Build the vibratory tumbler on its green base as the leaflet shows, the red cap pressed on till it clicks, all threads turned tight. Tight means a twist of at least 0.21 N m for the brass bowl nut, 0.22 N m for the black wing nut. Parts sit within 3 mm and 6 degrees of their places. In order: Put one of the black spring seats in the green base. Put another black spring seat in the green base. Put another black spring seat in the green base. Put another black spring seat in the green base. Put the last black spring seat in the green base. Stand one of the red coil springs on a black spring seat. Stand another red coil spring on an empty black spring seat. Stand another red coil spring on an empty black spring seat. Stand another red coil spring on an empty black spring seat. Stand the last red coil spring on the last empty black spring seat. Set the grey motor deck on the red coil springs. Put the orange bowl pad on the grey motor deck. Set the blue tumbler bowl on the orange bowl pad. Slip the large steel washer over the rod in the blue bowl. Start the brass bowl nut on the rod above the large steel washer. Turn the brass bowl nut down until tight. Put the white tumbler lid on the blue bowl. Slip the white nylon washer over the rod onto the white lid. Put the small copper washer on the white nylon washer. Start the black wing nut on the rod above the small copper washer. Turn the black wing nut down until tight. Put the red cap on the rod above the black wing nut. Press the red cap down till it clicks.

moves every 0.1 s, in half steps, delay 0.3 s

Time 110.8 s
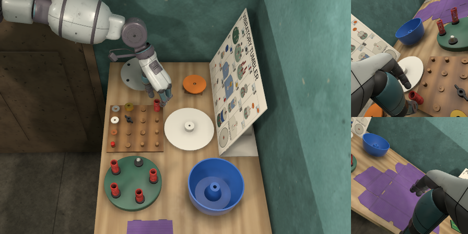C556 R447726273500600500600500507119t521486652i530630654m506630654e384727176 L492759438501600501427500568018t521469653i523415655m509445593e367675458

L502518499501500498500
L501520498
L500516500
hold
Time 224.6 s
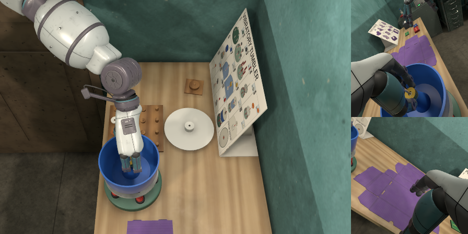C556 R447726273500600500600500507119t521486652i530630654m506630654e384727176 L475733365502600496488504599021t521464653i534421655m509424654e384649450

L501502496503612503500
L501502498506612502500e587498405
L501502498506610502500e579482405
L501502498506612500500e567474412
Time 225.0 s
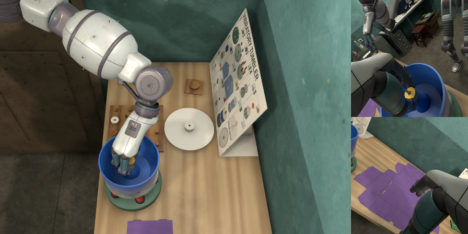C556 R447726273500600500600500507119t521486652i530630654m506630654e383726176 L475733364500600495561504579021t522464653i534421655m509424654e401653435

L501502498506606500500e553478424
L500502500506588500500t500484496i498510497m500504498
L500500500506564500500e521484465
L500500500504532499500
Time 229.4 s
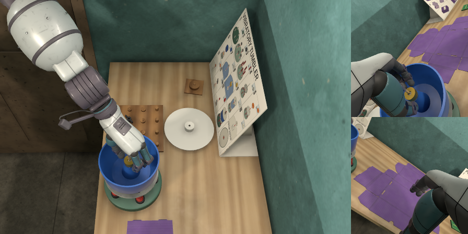C556 R447726273500600500600500507119t521486652i530630654m506630654e383727176 L474734365503600499411503545037t521471653i534413655m509413655e376637454

L499500498502418499500
L499502496504406501500e571512453
L501502496504396501500e589504433
L501500496504392501500
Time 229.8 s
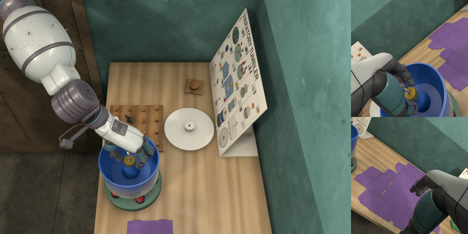C556 R447725273500600500600500507119t521486652i530630654m506630654e384727176 L474733365504600500400504501037t521471653i534413655m509413655e380645453

L499504496504390501500e599500409
L499504498505388504500e594502405
L499498498505388504500e582510408
L497502495505400506500e567492418
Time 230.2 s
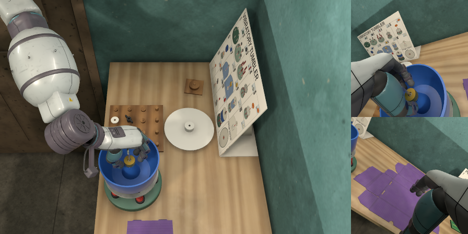C556 R447726273500600500600500507119t521486652i530630654m506630654e383727176 L475733365503600501427503432037t521471653i534413655m509413655e398646438

L499502496505418506500e555460423
L501498498503446503500e536456444
hold
L496500501501494504500
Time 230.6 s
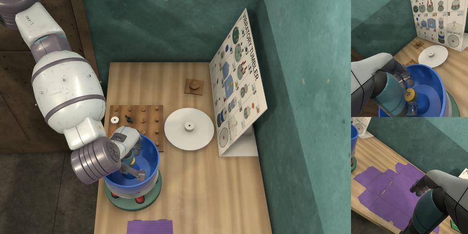C556 R447726273500600500600500507119t521486652i530630654m506630654e383727176 L474734365501600503494503400037t521471653i534413655m509413655e411644422

hold
Li500502500
Lt500496500i500505500m500504500
Lt500493500i500506500m500508500
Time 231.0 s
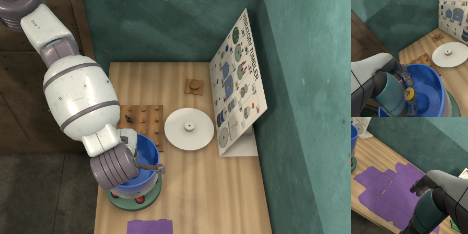C556 R447726273500600500600500507119t521486652i530630654m506630654e383727176 L474733365500600503511504401037t521471653i534413655m509413655e413641419

Lt500490500i500506500m500507500
Lt500499500i500506500m500505500
Lt500499499i500502499m500500499
Lt501493498i499503499m500503499
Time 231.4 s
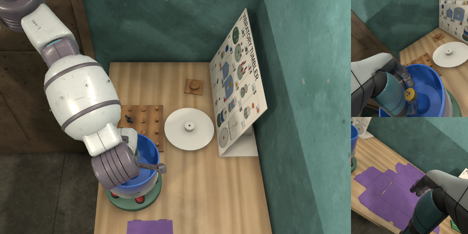C556 R447726273500600500600500507119t521486652i530630654m506630654e383727176 L474733364499600504511504401028t521467653i534418655m509419655e413641419

Lt501485496i499505498m500506497
Lt502482495i499506498m500507497
L499500502500518500500i499506498
L498500501500544500500t501483495i499507498m499507497e483480520
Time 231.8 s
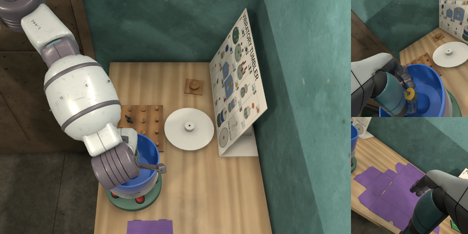C556 R447726273500600500600500507119t521486652i530630654m506630654e383727176 L474733364499600503511504401024t521466653i533422654m509422654e413641419

L497500503500572500500t501483496
L496500505500594500500e454468555
L496500505500608500500m500507498
L498500506498612499500e422478585
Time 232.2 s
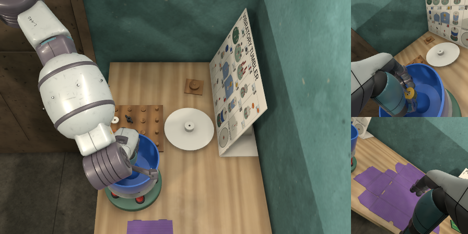C556 R447726273500600500600500507119t521486652i530630654m506630654e383727176 L474734364499600504481504402022t522465653i533422654m508422653e410638422

L498500506498612499500
L498500506498612499500e404496590
L498500506496608499500e408498576
L501500504496600499500
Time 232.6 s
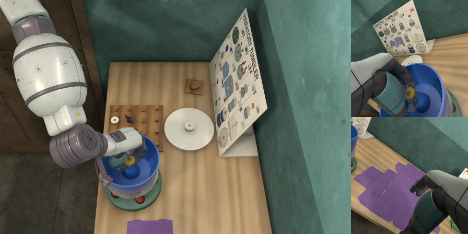C556 R447726273500600500600500507119t521486652i530630654m506630654e383727176 L474733365502600504417504445022t523465653i534422654m509422654e396633438

L501500504496590499500t498484495e439490542
L501500504496570499500
L501500504496554501500e479472508
L501500502496548501500
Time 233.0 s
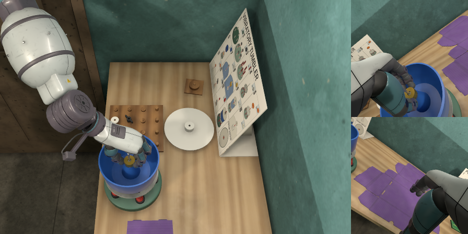C556 R447726273500600500600500507119t521486652i530630654m506630654e383727176 L474733365504600503401503515022t523464653i534421654m509422654e381632450

L501500502498548501500
L501500504498544501500
L503500503498538499500e509476486
L503500503500534500500e498518508
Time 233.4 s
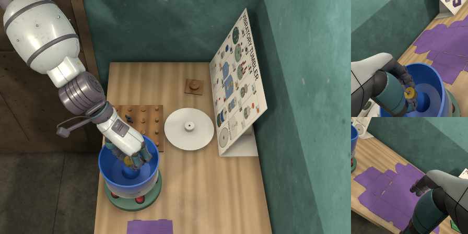C556 R447726273500600500600500507119t521486652i530630654m506630654e383726176 L474734365504600500414503551022t522464653i534421654m509421654e379625449

L503500503500532500500
L504500501498532501500e487574528
L502500501498532501500
L504498501500534500500e492572519
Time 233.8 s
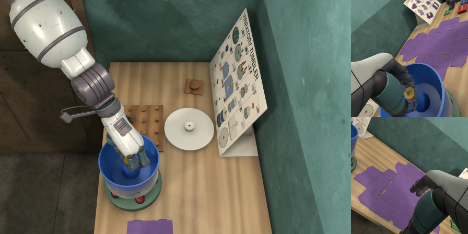C556 R447725272500600500600500507119t521486652i530630654m506630654e383727176 L474734365504600499430504572022t522464653i534422654m509422654e379626450

L504500501500544500500
L504500501499556502500
L504498501498562501500
L504500499499572502500e542536473
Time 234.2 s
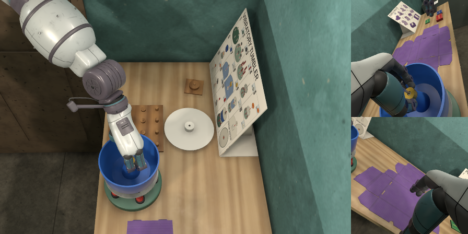C556 R447725273500600500600500507119t521486652i530630654m506630654e384727176 L474734365503600498452503588022t522464653i534422654m509422654e378641453

L504500499500588500500
L505500497499600502500e583520433
L505500497501608502500
L503498497504612501500t499485496m500509496e592508411
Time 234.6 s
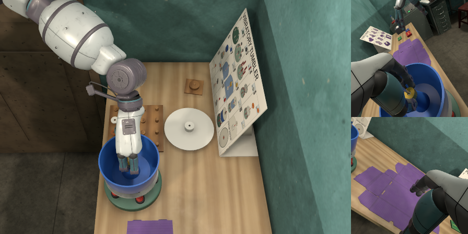C556 R447725273500600500600500507119t521486652i530630654m506630654e384727176 L475734365502600497504503600022t522464653i534421654m509422654e387650448

L503498497504612501500e587502407
L501498496503612503500e582486404
L501498496503612503500e570476408
L501498496504606501500
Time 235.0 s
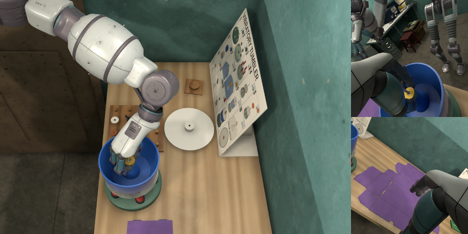C556 R447726273500600500600500507119t521486652i530630654m506630654e384727176 L475734365500600496574503567022t521464653i534421654m509422654e404653432

L501498496504590501500e537480442
L499498498504568501500
L501498498504536499500
hold
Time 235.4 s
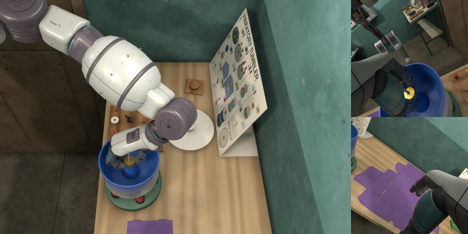C556 R447726273500600500600500507119t521486652i530630654m506630654e384727176 L475734364497600498600503498022t521465653i534422654m509422654e415649417

L500498500502502501500
hold
hold
hold
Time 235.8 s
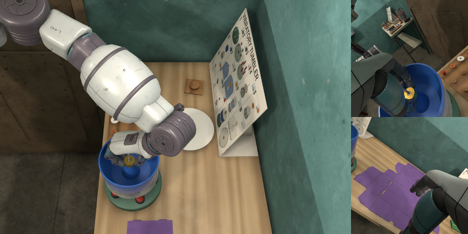C556 R447726273500600500600500507119t521486652i530630654m506630654e383727176 L474734364497600500598503483022t521465653i534422654m509422654e416648414

hold
L500496500
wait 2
Lt500489498i499504499m499506498
Lt500498500i500501500m500501500
Lt500501500i500499500m500499500
hold
Lt500501499m500499499
Li500499500
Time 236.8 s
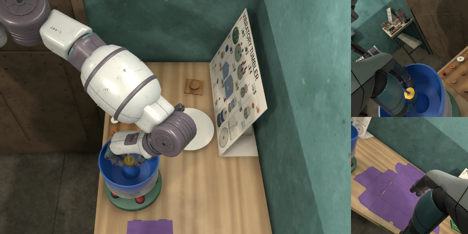C556 R447726273500600500600500507119t521486652i530630654m506630654e384727176 L475734364497600500598503482025t521466653i534421655m509421654e417648414

Lt500503500i500496500m500496500
Lt500505500i500493500m500494500
Lt500504501
Lt501502500i500497500m500497500
L500500500500492500500
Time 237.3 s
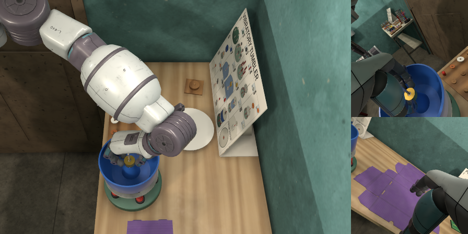C556 R447726273500600500600500507119t521486652i530630654m506630654e383727176 L475733364496600500598504482032t521469653i534417654m509416654e417648414

L500500500500468500500
L500500500498440499500e483508528
L502500501499412498500
L501500504499396498500e452510569
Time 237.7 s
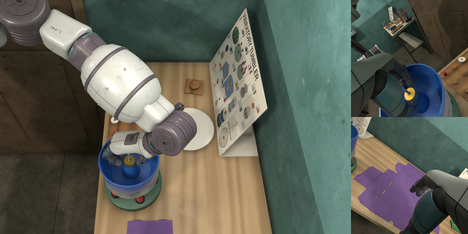C556 R447726273500600500600500507119t521486652i530630654m506630654e383727176 L474733364496600500600504492037t521471653i534414654m509414654e416649415

L498500506496390499500e439506582
L501498504496388499500
L499498502496386499500e415500593
L499498502496388499500
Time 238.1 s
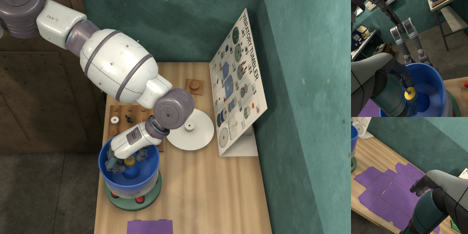C556 R447726273500600500600500507119t521486652i530630654m506630654e383727176 L475734364498600499581502559037t522471653i534414654m509414654e407650428

L499496504497390497500e408482583
L497498503497396497500e414472570
L498496501495412496500
L498498499495426496500e445464536
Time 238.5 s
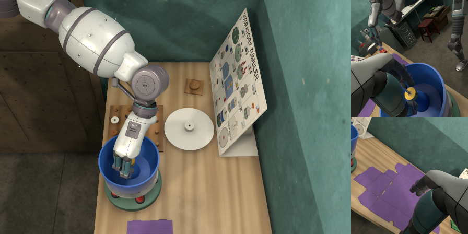C556 R447726273500600500600500507119t521486652i530630654m506630654e383727176 L475734365500600499513501599037t522471653i534414654m509414654e391648445

L498500501499432498500
L498498499499442498500
L498500499499454498500e490446497
L498500499499462498500
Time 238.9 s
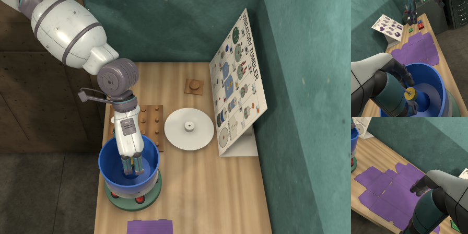C556 R447725273500600500600500507119t521486652i530630654m506630654e383727176 L475733365502600499455502589037t522471653i534414654m509414654e380640452

L498498499501464498500e499446489
L498500501501464498500e501464490
L498498499501464498500e495490503
Re500498500 L498498499500460500500e487528515
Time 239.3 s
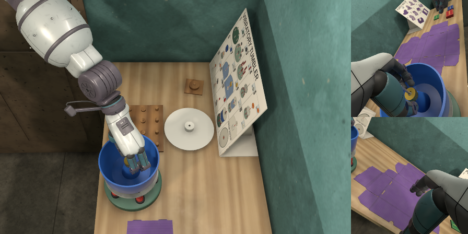C556 R447726273500600500600500507119t521486652i530630654m506630654e383727176 L475734365503600499430503571037t522471653i534414654m509414654e379629451

L498500499502452501500e485558523
L502498501501448498500e487570521
L500502500501448498500e496568513
L500504500502442499500
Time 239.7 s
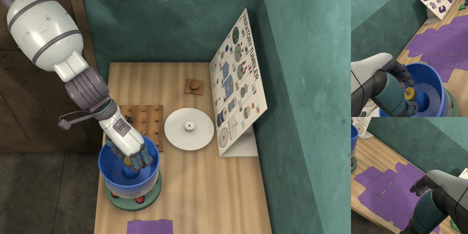C556 R447725273500600500600500507119t521486652i530630654m506630654e383726176 L474733365503600500412503547037t522471653i534414654m509414654e376632453

L502496499502428499500
L499502498502414499500e555514464
L499502498502402499500
L501500496502394501500e591506429
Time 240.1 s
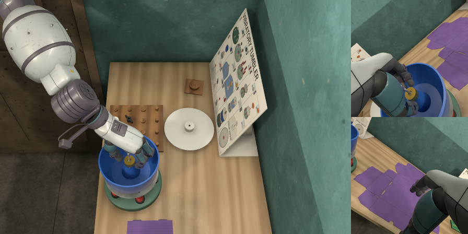C556 R447725273500600500600500507119t521486652i530630654m506630654e384727176 L474733365503600501400503504037t522471653i534414654m509414654e379643453

L499502496503390503500e599506415
L499502496505390504500e598498406
L499502496505390504500e589506406
L501500496505390504500e577504411
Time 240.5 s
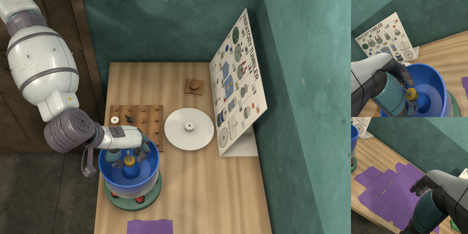C556 R447726273500600500600500507119t521486652i530630654m506630654e383726176 L474733365503600501425503434037t522471653i534414654m509414654e395645441

L497502495505404504500e562480419
L499498496503424503500e546466432
L499498498503456503500
L498500499501484504500
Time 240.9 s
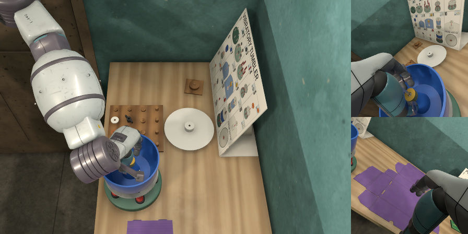C556 R447726273500600500600500507119t521486652i530630654m506630654e384727176 L474734365500600503492503400037t522471653i534414654m509414654e410644424

hold
hold
hold
hold
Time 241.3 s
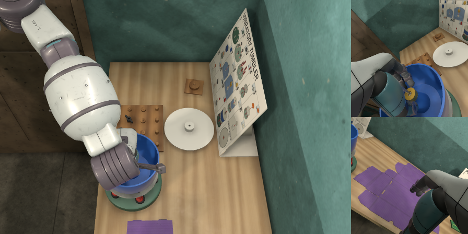C556 R447726273500600500600500507119t521486652i530630654m506630654e383727176 L474733364499600503511503401037t522471653i534414654m509414654e413642419

L501502498
hold
L498502499
hold
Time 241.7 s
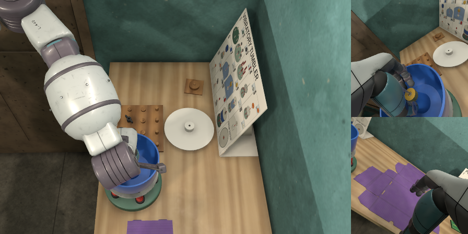C556 R447726273500600500600500507119t521486652i530630654m506630654e383727176 L474733364498600503511503401037t522471653i534414654m509414654e413642419

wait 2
Lt500498500i500503500m500502500
Lt500496500i500504500m500504500
Li500504500
Lt500497500i500505500m500504500
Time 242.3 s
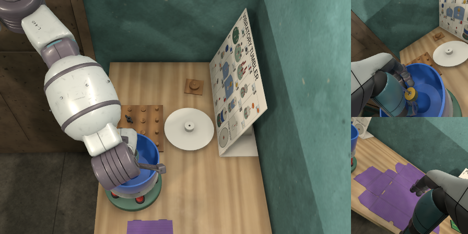C556 R447726273500600500600500507119t521486652i530630654m506630654e383727176 L474734364498600503511503401037t522471653i534414654m509414654e413642419

Lt500497500i500505500m500504500
Li500505500m500504501
Lt500497501i500499500m500504501
Lt500502500m500504500
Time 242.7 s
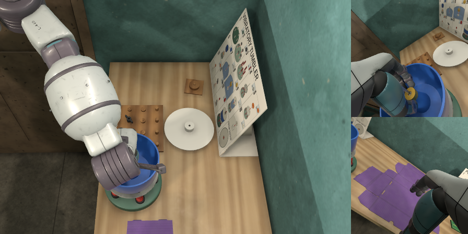C556 R447726273500600500600500507119t521486652i530630654m506630654e383727176 L474733364498600503511503401028t522467653i534419655m509418654e413642419

Lm500506500
Lt500489497i499508498m500505498
Lt502477494i498513497m499510495
Lt503468490i498517495m499514493
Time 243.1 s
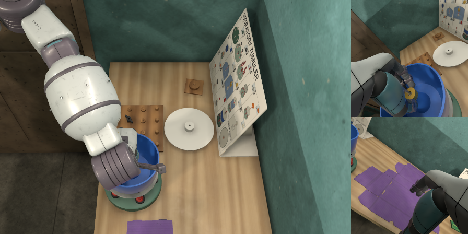C556 R447726273500600500600500507119t521486652i530630654m506630654e383727176 L474733364498600503511503401026t522467653i534418655m509422655e413642419

L502500501500512500500t502474492i498514496m499511495
L501500502500538500500e487480517
L501500502501566498500
L499500502501592498500t504472490i497515495m500513494e456470554
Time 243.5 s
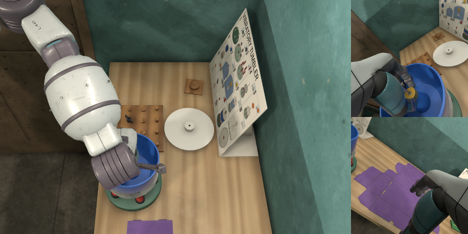C556 R447726273500600500600500507119t521486652i530630654m506630654e383727176 L474734364498600503510503401020t522463653i534421654m509425654e413642419

L501500504501608498500t505468488i497517494m500515493e438470573
L501502504499612498500t505465486i497519493m499516492e425476582
L501502504498612499500
L501502502498612499500e406496588
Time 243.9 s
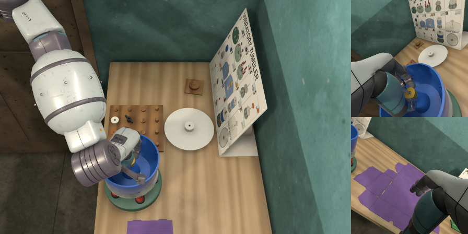C556 R447726273500600500600500507119t521486652i530630654m506630654e383727176 L474734364500600504457504410019t521463653i534422654m509425654e405636429

L501502504496608499500e407498578
L501500502496598499500
L501502502496588501500e439488542
L502502501496572501500
